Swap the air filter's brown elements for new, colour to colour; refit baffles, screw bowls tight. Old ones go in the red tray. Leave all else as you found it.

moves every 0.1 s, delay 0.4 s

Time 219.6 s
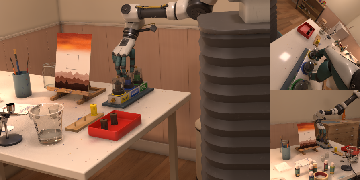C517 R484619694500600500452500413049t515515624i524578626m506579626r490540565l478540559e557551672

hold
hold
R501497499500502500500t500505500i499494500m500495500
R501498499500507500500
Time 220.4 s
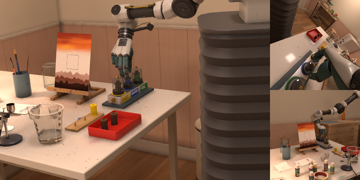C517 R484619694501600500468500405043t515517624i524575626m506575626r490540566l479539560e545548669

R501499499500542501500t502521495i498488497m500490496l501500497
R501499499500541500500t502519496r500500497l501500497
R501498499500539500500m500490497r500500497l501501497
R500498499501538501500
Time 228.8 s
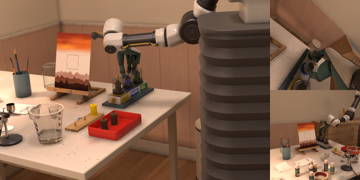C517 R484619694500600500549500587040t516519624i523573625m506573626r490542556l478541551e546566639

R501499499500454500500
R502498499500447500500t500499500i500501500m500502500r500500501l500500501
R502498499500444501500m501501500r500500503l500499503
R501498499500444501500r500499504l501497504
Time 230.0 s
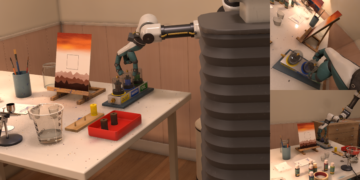C517 R484619694501600501408501539048t515515624i524578626m506578625r490540564l478539557e583562663

R500498500499461500500
R499498500499460500500
R499498499499459500500
R500498498500458500500
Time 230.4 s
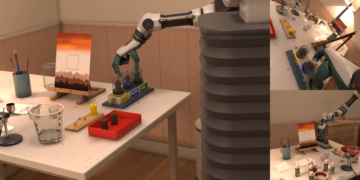C517 R484619694501600501402501482048t515515624i524578626m506578625r490540566l479539559e579555673

R500498499500459500500
R500498499500461500500
R501497498500468500500
R501497497500484499500
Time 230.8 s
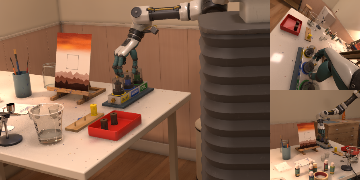C517 R484619694501600500428501430048t515515624i524578626m506578625r490540566l479539559e563552673

R502498498
hold
hold
hold
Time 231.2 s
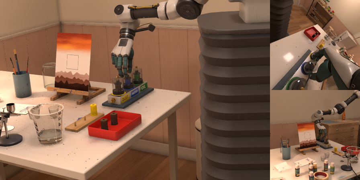C517 R484619694500600500471500404048t515515624i524578626m506578625r490540566l479539559e544547669

R501498498500502500500t500505500i500495500m500496500
R501498498500506500500
R501498500501519500500t500501500i500495500m500496500
R501498500501532500500t501499500i500499500m500496501
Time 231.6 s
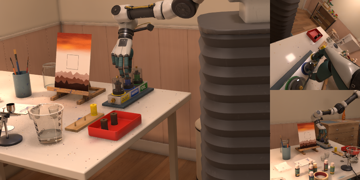C517 R484619694500600500472500404048t515515624i524578626m506578625r490540566l479539559e544547668

R503498499500539500500t501502500i500498500m500499500
R503498499500541501500t501510499i499494499m500497499r500500499l500500499
R501499499501542501500t501518497i499491498m500493497r500500497l501500497
R500499499500542501500t502520496i499489498m500489497
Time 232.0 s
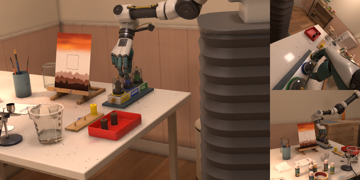C517 R484619694501600500460501409043t514517625i524575626m506575625r490540566l479539559e550550670

R500499500500540501500r500500497l501501497
R500498499500538500500t502520496i498488498m499489497r500500497l501501497
R500498499501538500500
R500498499501538501500r500500497l500500498
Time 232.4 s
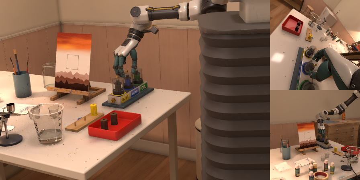C517 R484619694501600500415501447040t514519624i524574626m506575625r490540565l479539558e572553674

R500498499501539501500
R500499500500542500500r500501497l500500498
R500499500500548500500
R501499500501552500500
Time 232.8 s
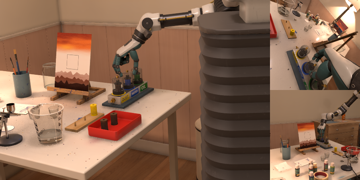C517 R484619694501600500400501508039t515520624i524573626m506575625r490540561l479540554e584559667

R501498500501555499500r500501498l500501499
R501499500501556499500
R501499500501556499500
R501498500501556499500r499501499l500501499
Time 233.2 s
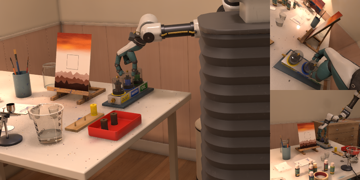C517 R484619694500600499426501567039t515520624i524574626m506575625r490541558l479540552e578569653

R501499499501557499500
R502498499501546499500
R502498499501524500500
R502498499500507500500
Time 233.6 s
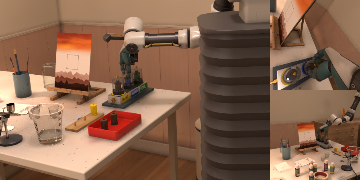C517 R484619694500600499488501599039t515520625i524574626m506574625r490542556l478541551e564571643

hold
hold
R501498499500500500500
Rt499520495m501490497r500501500
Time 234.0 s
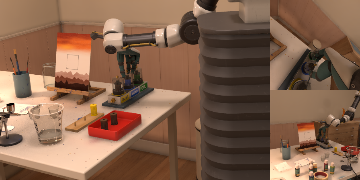C517 R484619694500600500549500587039t515520625i524573626m506574625r490542556l478542551e546566639

hold
hold
R501498499500500500500
hold
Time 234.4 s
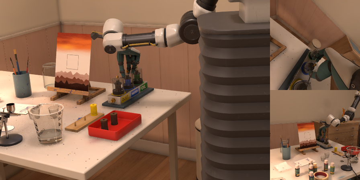C517 R484619694500600500550500587039t516520625i524573626m506574625r490542556l478542551e545566639

hold
hold
R501498499500498500500t499515497i499491498m500493498
R502498498500496500500t500505499i500497499m500498499
R502498498500492500500t500499500i500501500m500501500
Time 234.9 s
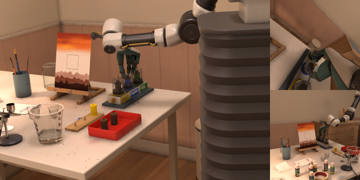C517 R484619694500600500550500586039t515519624i524573626m507574625r490543556l478542550e545566639

R501498499500486500500t500497500i500503500m500503500
R501498499500470500500t499496500i499504500m500504500
R501498499500454501500
R501498500500446501500i500503500m500501500r500499501l500500501
R500498500500444501500r500499502l500500502
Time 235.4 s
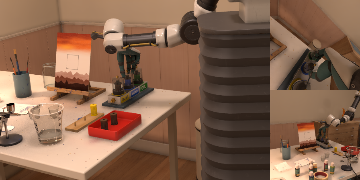C517 R484619694501600500546500589042t517518624i525574626m507575625r490543556l478542550e547567639

R500498499500444501500t499500500i500501500r500500504l500499503
R500498499500444501500i500499500r500499503l501498506
R499497499500446501500r500497504l501499503
R499497499499449501500t500501500r500498504
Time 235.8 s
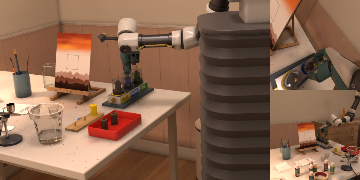C517 R484619694501600500489501599049t516515624i524579626m507579625r490543556l478542551e563571642

R499497498499454501500r500498504l500500502
R499497499500458501500r500500502
R499497499500461501500r500500502
R499497499499462500500l500500502
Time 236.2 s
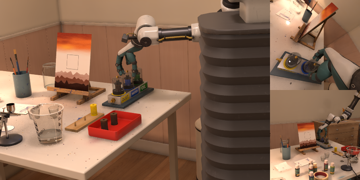C517 R484619694501600500421501562049t515514624i524579626m507579625r490541561l478540556e580567656

R499498499499462500500r500500502
R499497499499461500500l501500501
R499497500499460500500
R499497500499458500500r500501500l501499501
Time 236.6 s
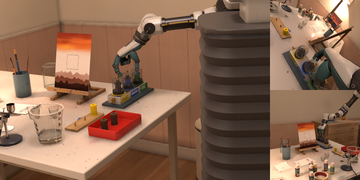C517 R484619694501600501400501503049t515515624i524578626m507579625r490540564l478540558e583558669

R499497499499458501500
R499497498500460501500
R500498498500462500500
R501498498500469499500
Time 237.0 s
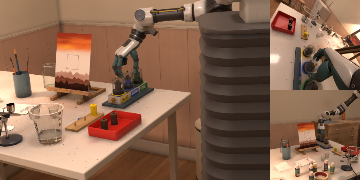C517 R484619694501600500414501449048t515515624i524578626m507579625r490540566l479540559e572553674

R501497497500483499500
R502497498501494500500
hold
hold
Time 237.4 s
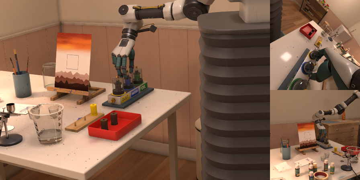C517 R484619695500600500457500410048t515515624i524578626m507579625r490540566l479539560e551550670

R501498499500503500500t500505500i499494500m500495500
R500498499500507500500
R501499500501520500500t500505500i500494500m500495500
R501499500501533500500t500501500i500498500m500499500
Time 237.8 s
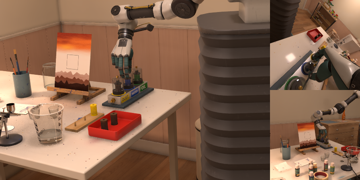C517 R484619694500600500472500404048t515515624i524578626m507579625r490540566l479539560e544548668

R503498499500539500500t501508499i499494499m499496499r500500499l500500499
R502498499500541500500t502516497i499491498m499493498r500500497l500500497
R501499499500542500500t503521496i498488498m500490497l501500497
R501499499500541501500t503519496m500490497r500500497
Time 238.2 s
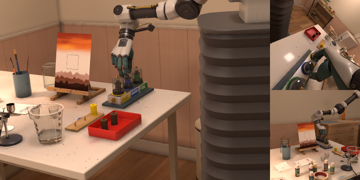C517 R483619694500600501459501409043t515517625i524575626m507575625r490540566l479539560e550550670

R501498499500540501500t503520496i498487497m500489497r500500497l501501497
R501498499501539501500
R500498498501538501500r500500497l500500498
R500498498501539500500r500500497l500500498
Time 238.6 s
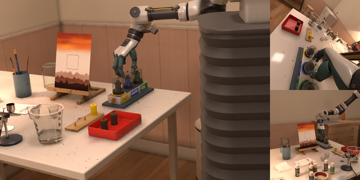C517 R484619694502600500415501447040t514519624i524574626m506575625r490540564l479539558e571553674

R500498499500539500500
R501498499501542500500r500501497l500501498
R501498499501548500500
R500498499501552500500
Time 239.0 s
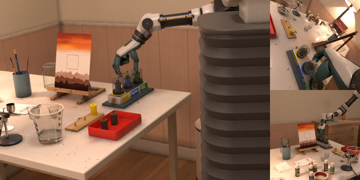C517 R484619694501600500400501501040t514519624i524574626m506574625r490540561l479540555e583557670

R500498499501555500500r499501499l500501499
R500498499501557499500
R500498499501557499500
R500498499501557499500r500502499l500501499
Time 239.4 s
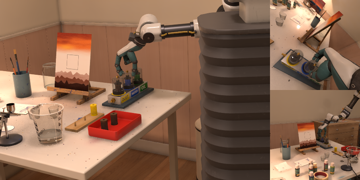C517 R484619694500600499419501559040t515520624i524574626m506574625r490541557l479540552e581566657

R500498499501557499500
R501498498501547499500
R501498498501525499500
hold
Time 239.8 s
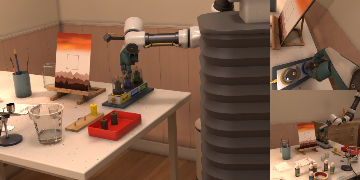C517 R484619694500600499488501599040t515519624i524574626m506574625r490542556l478541551e564571643

hold
hold
hold
Rt501512498i499493499m500494499
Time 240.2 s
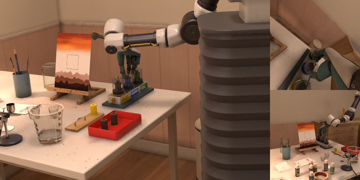C517 R484620694500600500549500587039t515519624i524573625m506574625r490543556l478542551e546567639

R500498499500498500500t500501500i500499500m500499500
R501498499500493500500t500498500i500502500m500502500
R501498499501487500500t500496500i500504500m500504500
R500498499501471500500t500496500
R500498499500454500500
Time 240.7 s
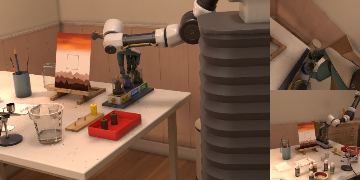C517 R484619694500600500549500587040t515519624i524574626m506574625r490543556l478542551e545566639

R502498500500446500500t500499500r500499502l500499501
R502498500500445501500r500498506l501498505
R501498499500444501500t500501500r500498504l500498504
R500498499500445500500r500497504l501498505
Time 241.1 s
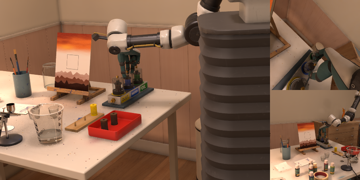C517 R484620694501600500519500598048t515515625i524578626m506578626r490543556l478542551e557570640

R500498499499448500500r500498504l501499504
R500498499499450501500l501499504
R499498500499454501500l500500502
R499497500499458501500r500500502l500500501
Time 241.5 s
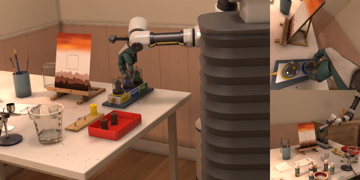C517 R484620694501600500450500587049t515514625i524578626m506578626r490541560l478540554e573571648

R500497500499461500500r500501501
R500498500500463500500r500501501
R500498500500463500500r500501501
R500498500499461500500
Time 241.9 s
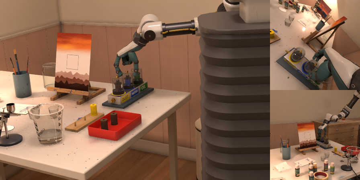C517 R484620694501600500403501523048t515515625i524578626m506578626r490539564l478539559e583560666

R499498500499460500500
R499498499499459500500
R500497498500459500500
R500497498500461500500
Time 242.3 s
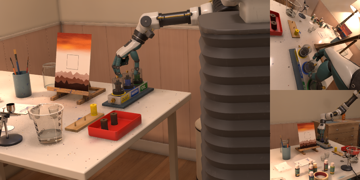C517 R484620694501600501403501475048t515515625i524578626m506578626r490540565l479539559e579555672

R500498499500463500500
R501498499500468499500
R501497498500482499500
R501497498500494499500
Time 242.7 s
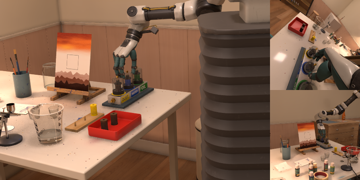C517 R484620694500600500434500425048t515515625i524578626m506578626r490540566l479539559e563552673

R503498499
hold
hold
hold
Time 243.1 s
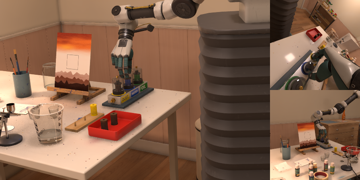C517 R484619694500600500471500404048t515515625i524578626m506578626r490540566l479539559e543547668

R500498498500502500500t500503500i500497500m500497500
R501498498501506500500t500505500i500494500m500494500
R502498500501519500500t500505500
R502498500500532501500t500500499m500494500
